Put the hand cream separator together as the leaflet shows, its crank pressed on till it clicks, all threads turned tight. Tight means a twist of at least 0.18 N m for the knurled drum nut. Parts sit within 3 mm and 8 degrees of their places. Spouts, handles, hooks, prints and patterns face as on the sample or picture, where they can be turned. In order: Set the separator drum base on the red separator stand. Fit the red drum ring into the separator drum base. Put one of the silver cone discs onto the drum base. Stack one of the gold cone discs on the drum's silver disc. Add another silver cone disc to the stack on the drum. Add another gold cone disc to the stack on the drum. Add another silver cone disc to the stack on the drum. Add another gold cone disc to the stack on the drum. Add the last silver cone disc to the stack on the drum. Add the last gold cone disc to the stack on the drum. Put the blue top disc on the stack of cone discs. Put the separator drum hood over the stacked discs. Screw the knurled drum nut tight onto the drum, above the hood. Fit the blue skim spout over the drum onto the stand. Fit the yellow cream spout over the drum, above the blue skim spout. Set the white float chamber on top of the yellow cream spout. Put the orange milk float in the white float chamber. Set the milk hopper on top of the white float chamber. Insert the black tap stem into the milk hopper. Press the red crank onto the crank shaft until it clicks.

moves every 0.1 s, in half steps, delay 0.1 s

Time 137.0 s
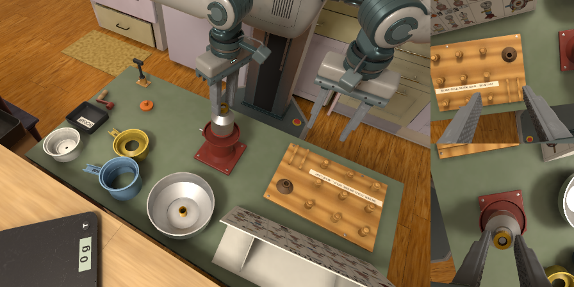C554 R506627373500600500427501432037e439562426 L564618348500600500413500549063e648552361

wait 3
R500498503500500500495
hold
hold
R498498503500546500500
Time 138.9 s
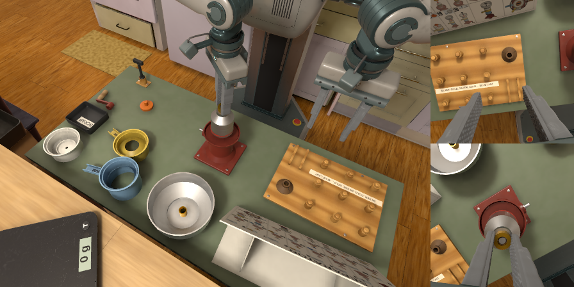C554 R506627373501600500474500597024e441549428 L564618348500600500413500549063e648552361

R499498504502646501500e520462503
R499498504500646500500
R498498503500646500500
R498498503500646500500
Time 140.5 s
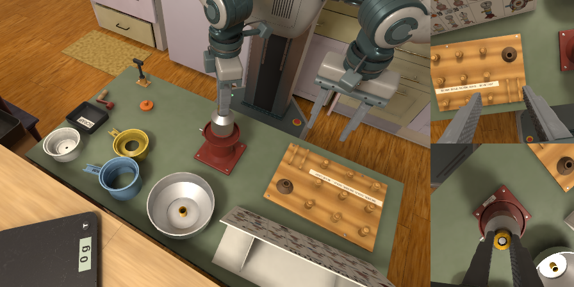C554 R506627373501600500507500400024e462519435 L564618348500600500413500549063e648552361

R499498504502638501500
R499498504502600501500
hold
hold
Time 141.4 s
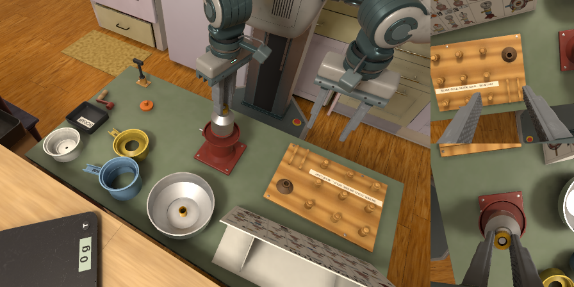C554 R506627373501600500429500429024e474511437 L564618348500600500413500549063e648552361

hold
hold
R499498502500476500500
R499498502500434500500
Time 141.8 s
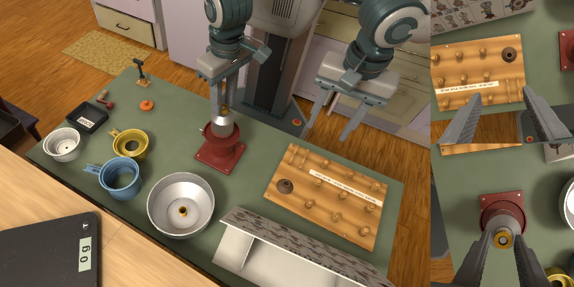C554 R506627373500600501429500429037e475511436 L564618348500600500413500549063e648552361

R499498502498396499500
R499500502500374500500
R499498502498366499500
R499498502500364500500
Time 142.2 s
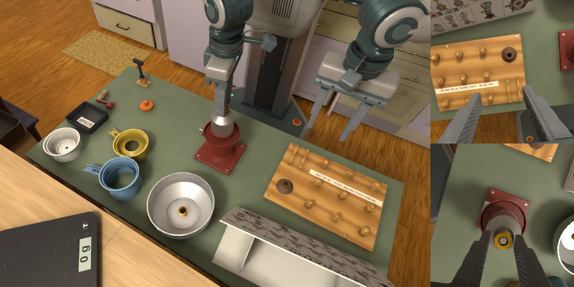C554 R506628373500600501478501402037e468515435 L564618348500600500413500549063e648552361

R500498503500362500500
R499498504500362500500
R499498502500364500500
R498498503500364500500e457550488
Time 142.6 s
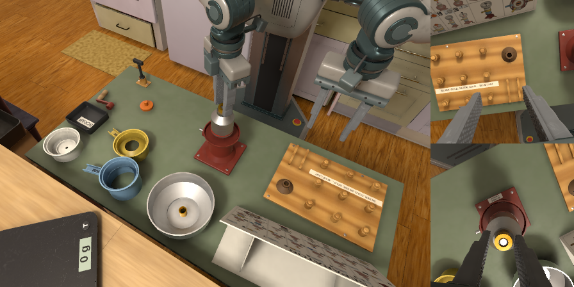C554 R506627373500600501545501411037e458523433 L564618348500600500413500549063e648552361

R499500502500364500500
R500500503500362500500
R500500503500362500500
R499498502500364500500e470546490
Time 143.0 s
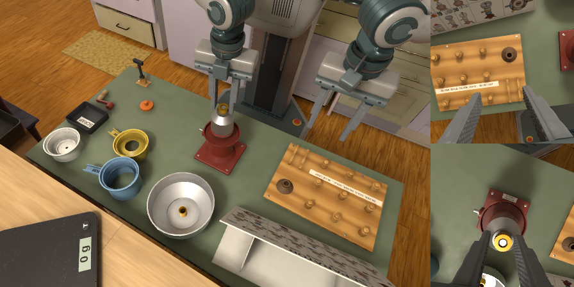C554 R506628373499600500598501478037e451531432 L564618348500600500413500549063e648552361

R499498502501364498500
R500498503501364498500
R500498503500362500500e477546490
R499498504500362500500
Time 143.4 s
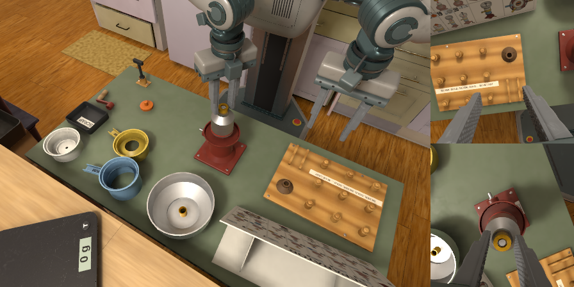C554 R506627373500600500585500553037e446539430 L564618348500600500413500549063e648552361

R499498504500362500500
R499498502500364500500e484542491
R499500502500364500500
R499500502500364500500e489536492
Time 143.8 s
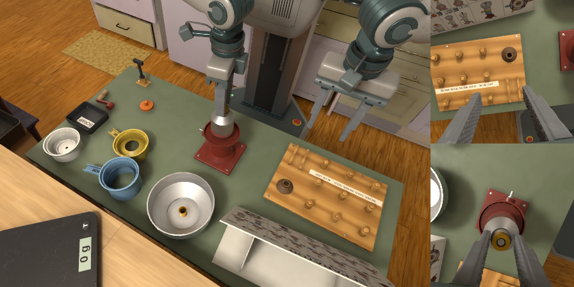C554 R506627373500600500522500598037e443546429 L564618348500600500413500549063e648552361

R500498503500362500500
R500498503500362500500
R500498503500362500500
R500498503500362500500e495530494
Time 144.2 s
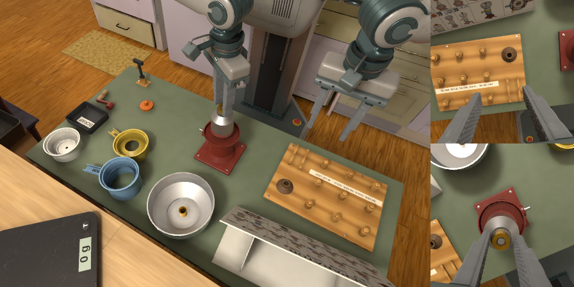C554 R506627373500600500446500584037e441551428 L564618348500600500413500549063e648552361

R499498502500362500500
R498498503500362500500
R498500503500364500500
R499498504500364500500
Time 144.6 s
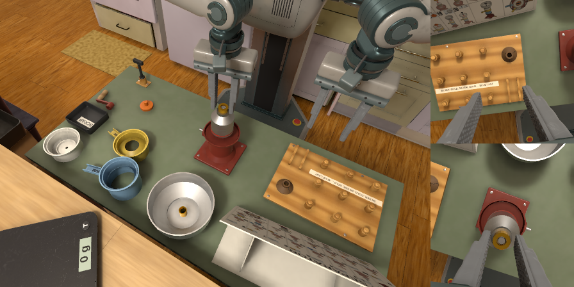C554 R506627373501600500402501522037e439556427 L564618348500600500413500549063e648552361

R500500503500364500500e502526491
R500498503499362502500
R500498503500386500500
R500498503500428500500
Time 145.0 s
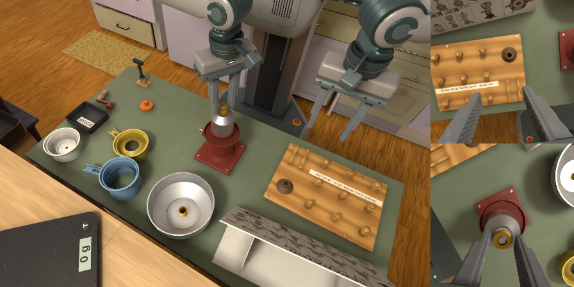C554 R506628373500600500415500447037e439561426 L564618348500600500413500549063e648552361

R499498502500468500500
hold
hold
hold
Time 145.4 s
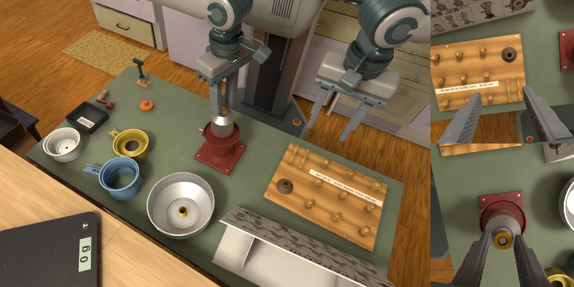C554 R506628373500600500429501430037e439562426 L564618348500600500413500549063e648552361

R499498502500500500483
hold
hold
hold
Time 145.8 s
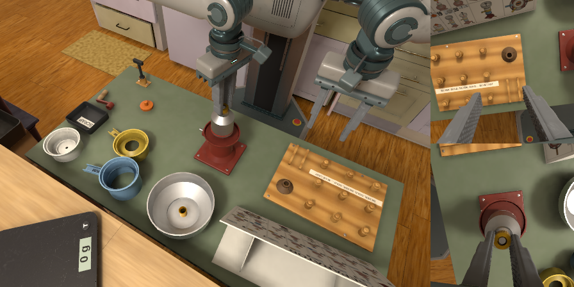C554 R506627373500600501429501429024e439562426 L564618348500600500413500549063e648552361

R499498504499500502495
hold
hold
R499498502500500500500
hold
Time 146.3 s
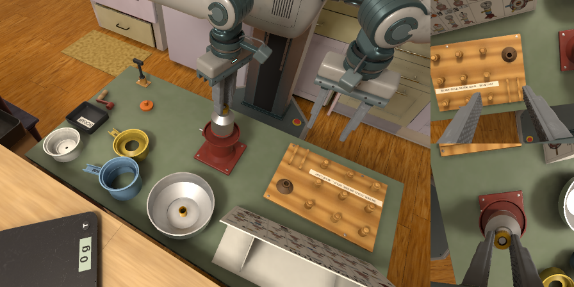C554 R506627373500600500429500429024e439562426 L564618348500600500413500549063e648552361

hold
R499498502500546500500
R500498503499592502500
R499498504499630502500e505476504
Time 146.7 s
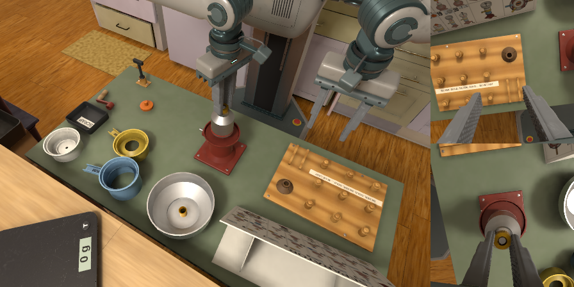C554 R506627373500600501426501432024e439562426 L564618348500600500413500549063e648552361

R498498503499642502500
R498498503500646500500
R496498502500646500500e508470503
R498498503502646501500
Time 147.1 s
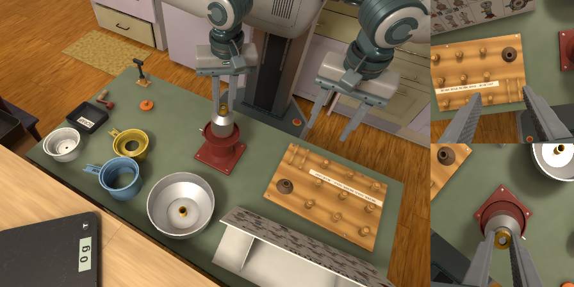C554 R506628373501600500400501492024e439558427 L564618348500600500413500549063e648552361

R498498503500646503500
R498498503500646503500
R496498505500646503500e515464504
R496498505502646501500
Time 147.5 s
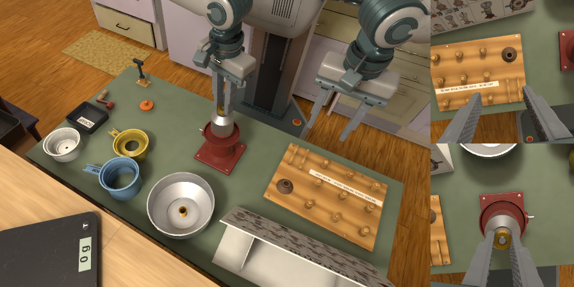C554 R506628373501600499434501576024e440553428 L564618348500600500413500549063e648552361

R496498505502646501500
R496498505502646501500
R496498505502646501500e520462503
R499498504502646501500
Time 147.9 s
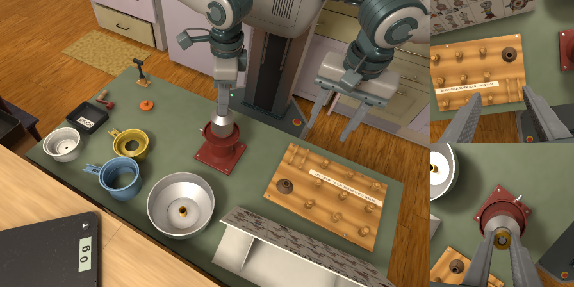C554 R506628373501600499512501599024e442548429 L564618348500600500413500549063e648552361

R499498504502648501500
R499498504502648501500e526456505
R499498504502646501500
R498498506502646501500
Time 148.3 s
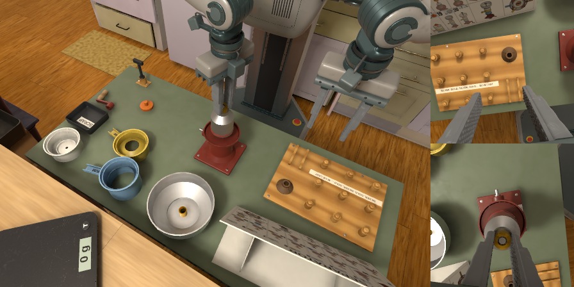C554 R506628373500600500582500557024e445541430 L564618348500600500413500549063e648552361

R498498506502646501500
R498498506502646501500e538454506
R498498506502646501500
R499498504502646501500
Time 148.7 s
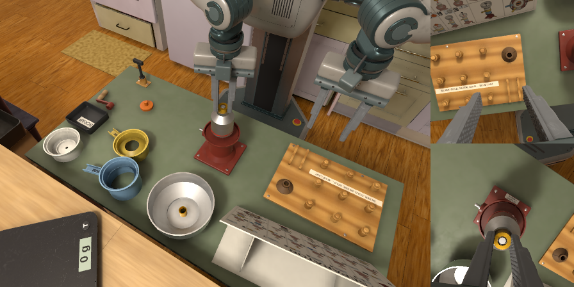C554 R506628373501600500598499478024e449533432 L564618348500600500413500549063e648552361

R499498504503646502500
R499498504503648502500
R499498504503648502500
R499500504502650501500
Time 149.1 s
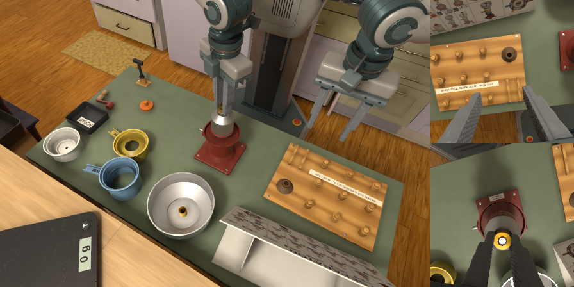C554 R506628373501600500551499414024e456525433 L564618348500600500413500549063e648552361

R498500503500650503500e570450507
R496498505502650501500
R496498505502642501500
R498498503502602501500
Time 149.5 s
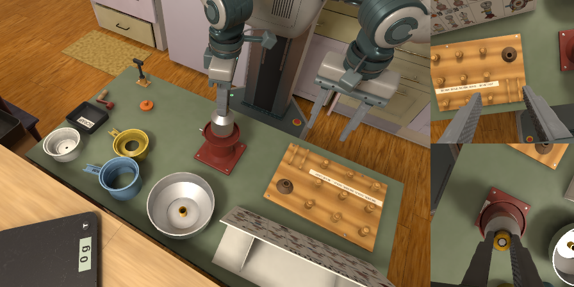C554 R506628373501600500470500405025e466516435 L564618348500600500413500549063e648552361

R499498504502558501500
hold
hold
hold
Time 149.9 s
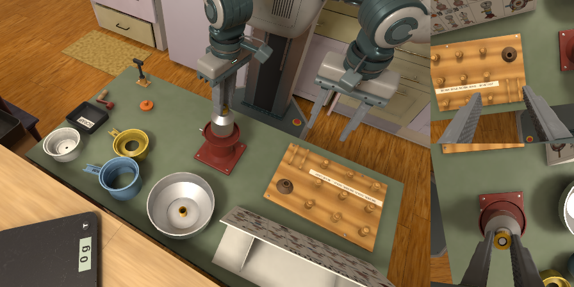C554 R506628373500600500432500427025e473512436 L564618348500600500413500549063e648552361

hold
R499498504500488500500
R499498504500478500500
R498498503500478500500
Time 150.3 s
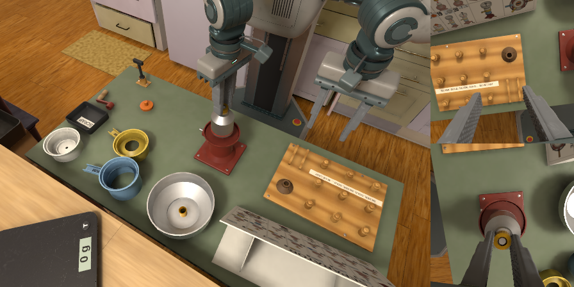C554 R506628373500600500433500425025e473512436 L564618348500600500413500549063e648552361

R499498502500486500513
hold
hold
R500498503
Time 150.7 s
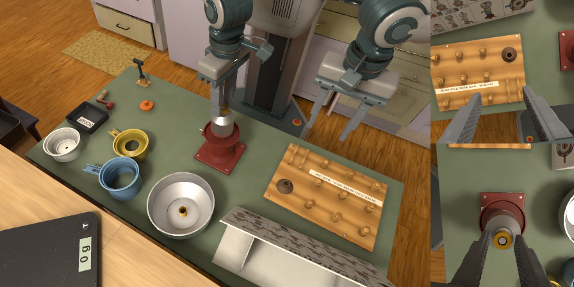C554 R506628373500600500440500420038e471513436 L564618348500600500413500549063e648552361

R500494503
R498476503
R490456500
R462448487500502500500
R430460473500504500500
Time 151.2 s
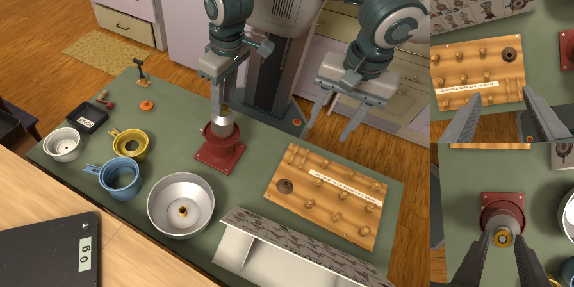C554 R505625373500600500440500420038e471512437 L564618348500600500413500549063e648552361

R401494459500506500500
R386528452500506500540
R382554451500506500540
R383566453500506500540
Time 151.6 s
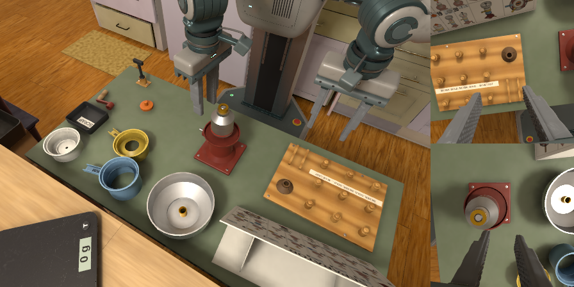C554 R492622367500600500438500422040e463515437 L564618348500600500413500549063e648552361

R386572455500506500540e426594469
R386574455499504502540e414610471
R388576453499504502515e411624476
R386576452497506500500e425622476
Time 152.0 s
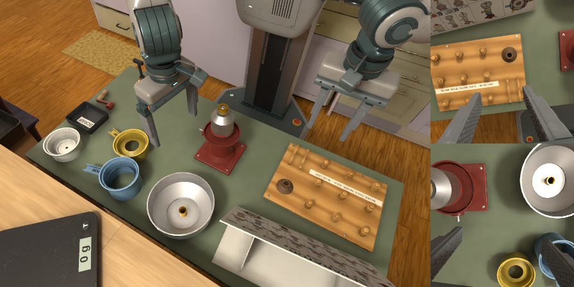C554 R475632360501600501435501424120e452529433 L564618348500600500413500549063e648552361

R386576452497506500500e440624477
R386572455497506500500e453618480
R389564455499506502500e466620479
R392554457499506502500e480612477
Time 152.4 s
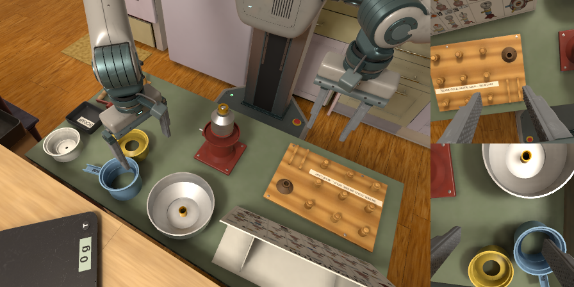C554 R454646351501600501433501426124e440549429 L564618348500600500413500549063e648552361

R410538463e494592478
R430524473499504502500
R459508484
hold
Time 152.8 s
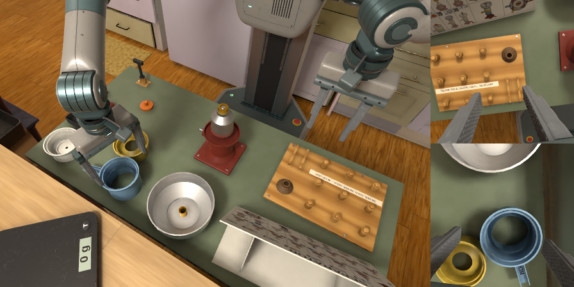C554 R438654344501600501431501428124e437564426 L564618348500600500413500549063e648552361

hold
hold
hold
hold
R499518502
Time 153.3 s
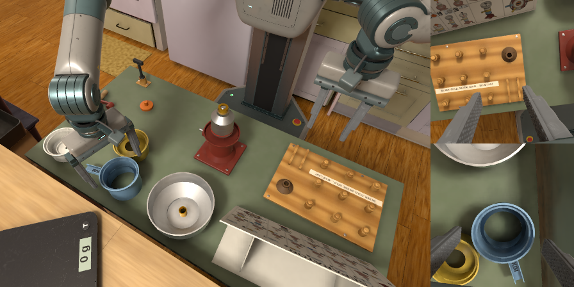C554 R436655343500600500430500428124e438566426 L564618348500600500413500549063e648552361

R499540502
R499554502
R500552503
R500534503
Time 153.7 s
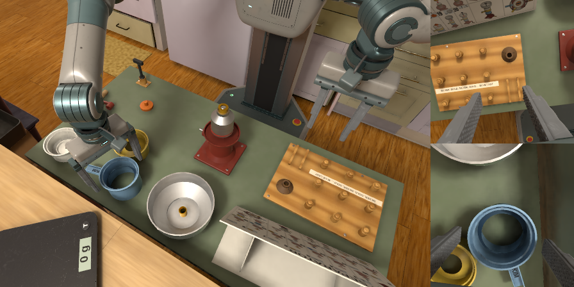C554 R436661343500600500430500428124e438569425 L564618348500600500413500549063e648552361

hold
hold
hold
R500498503500500500475
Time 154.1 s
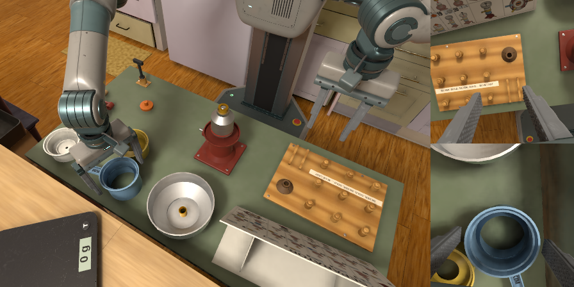C554 R436664343500600500430500428124e438571424 L564618348500600500413500549063e648552361

hold
hold
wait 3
R500484503500494500500
R502472504500488500500
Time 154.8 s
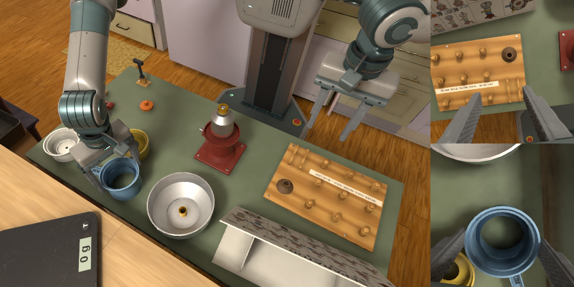C554 R436664343500600500430500428105e438571424 L564618348500600500413500549063e648552361

R505456506498476499500
R513450510498464499500
R519446512500456500500
R523444512500452500500
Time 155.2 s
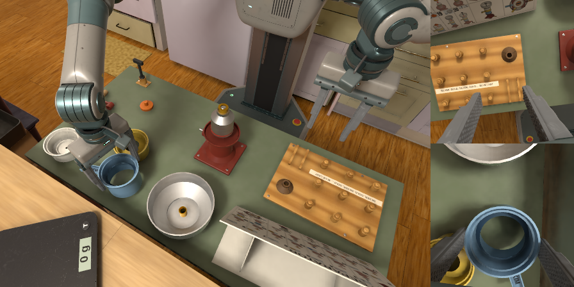C554 R437659343500600500439500421105e437568426 L564618348500600500413500549063e648552361

R526446515500452500500
R528446516500450500500
R531450518500450500500
R532450517500450500500
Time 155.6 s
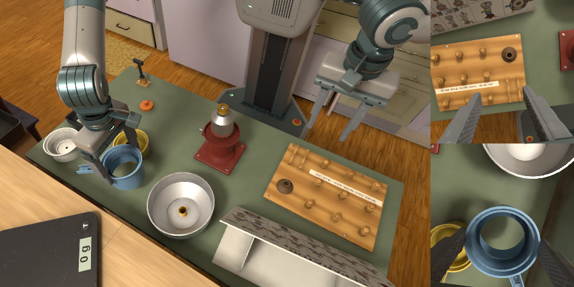C554 R441650345500600500463500407105e436562428 L564618348500600500413500549063e648552361

R534452518500450500500
R534452518500450500500
R536452519500450500500
R536454519501452498500
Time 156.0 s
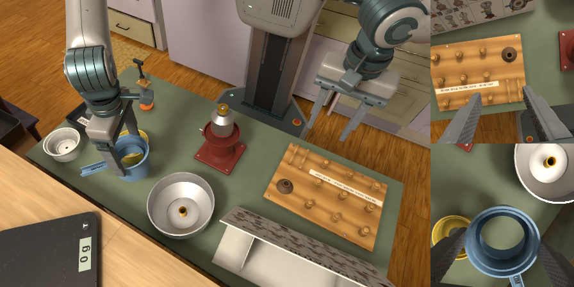C554 R447642347499600500492500400105e435556430 L564618348500600500413500549063e648552361

R537452518501452498500
R538456519501450498500
R538456519500450500500
R539456522500450500500
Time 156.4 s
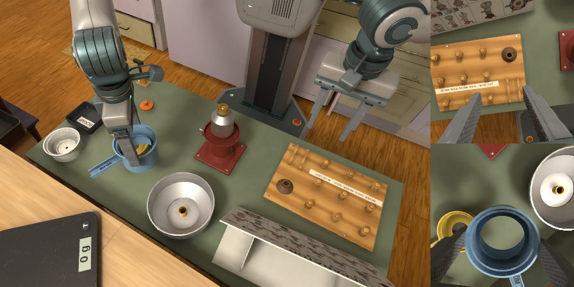C554 R453635350500600500520500402105e435552432 L564618348500600500413500549063e648552361

R539456522500450500500
R539456522500450500500
R540458520500450500500e509478504
R540458520500452500500
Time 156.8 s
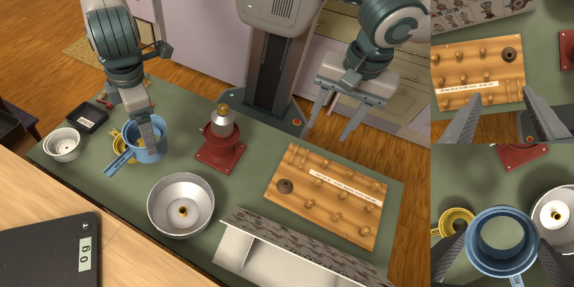C554 R459628353500600500547500412105e435548434 L564618348500600500413500549063e648552361

R542460521500452500500
R542460521500450500500
R542460521501450498500
R543462522501450498500
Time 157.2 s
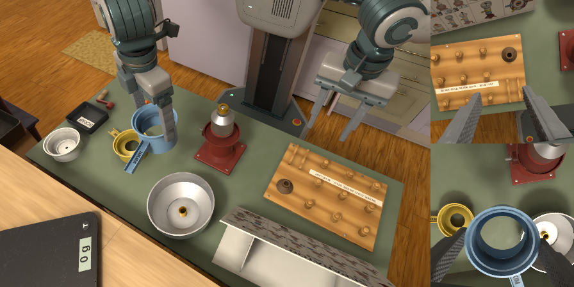C554 R466622356499600500570500429105e436544435 L564618348500600500413500549063e648552361

R544464521501452498500
R546464522500450500500
R545464524500450500500
R545466524500450500500
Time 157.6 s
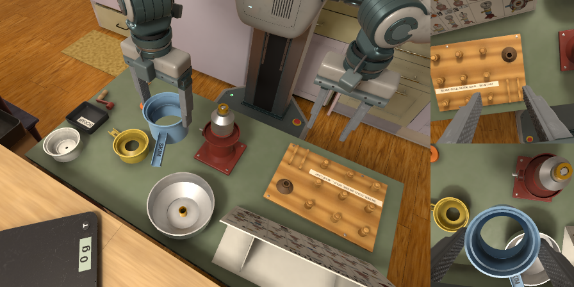C554 R473616359500600500587501451105e437541436 L564618348500600500413500549063e648552361

R546468525500450500500
R548470523500450500500
R549472524500450500500
R549472524501452498500
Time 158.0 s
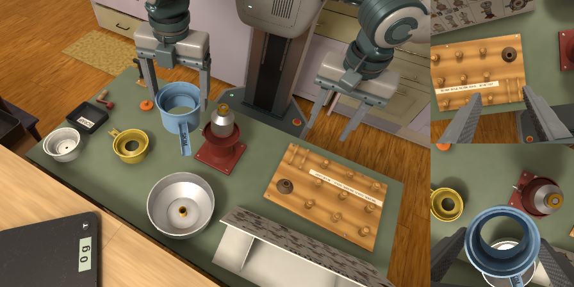C554 R481611362499600500598501479105e438539436 L564618348500600500413500549063e648552361

R549476524501452498500
R549478524501452498500e515492494
R551482526498450499500
R552486527498450499500
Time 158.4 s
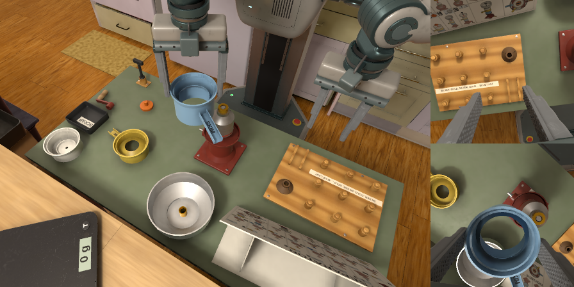C554 R489607366500600500600500507105e440538435 L564618348500600500413500549063e648552361

R555492526500450500500
R554498525500450500500
R551506526500452500500
R545512524500456500500
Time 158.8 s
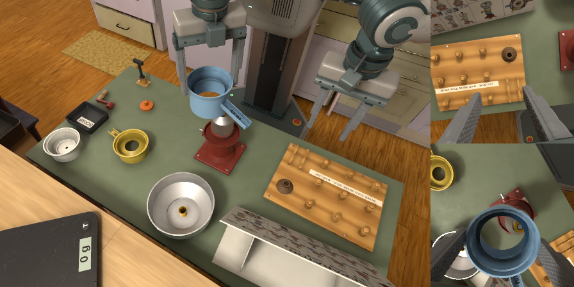C554 R498605370499600500594501535105e442537434 L564618348500600500413500549063e648552361

R536514519501464498500
R525514514501474498500
R516510509501484498500
hold
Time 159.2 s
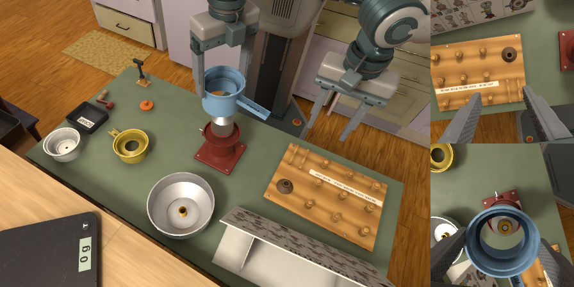C554 R505608373500600500584500555105e444539432 L564618348500600500413500549063e648552361

R502500504
hold
hold
R499516502497500500500
R499534502
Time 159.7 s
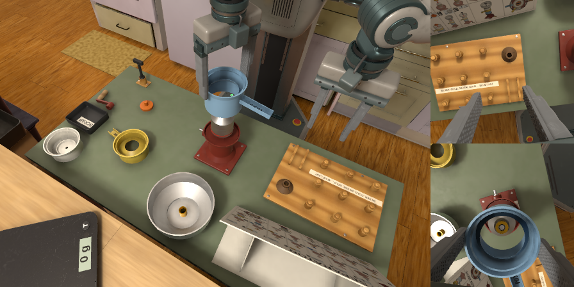C554 R506608373500600500582500558105e444539431 L564618348500600500413500549063e648552361

R499560502
R500574503
R500584503
R500588503e496544482
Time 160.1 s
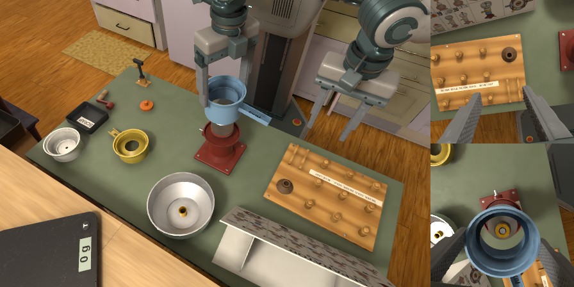C554 R506617373500600499582501558105e443543430 L564618348500600500413500549063e648552361

R500584503
R499576502
R498560503
R498544503
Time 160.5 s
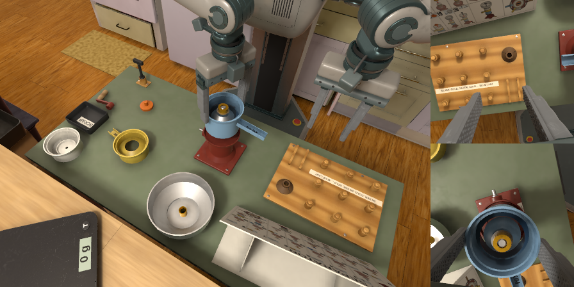C554 R506631373500600499582501558105e442550428 L564618348500600500413500549063e648552361

R499530504
R500522503500500500500
R500514503
hold
